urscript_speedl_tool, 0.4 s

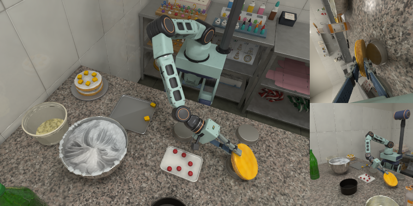R 359 809 433, 83 44 -36, -40 90 18, 17. Base. Camera 1784, 3 76 65, 100 -3 0

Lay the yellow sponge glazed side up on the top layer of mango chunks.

speedl(in_tool([0.001, -0.139, 0.008, -0.31, 0.00, 0.00]), a=5)
rq_move(225)
set_base([0.000, 0.000, 0.000])
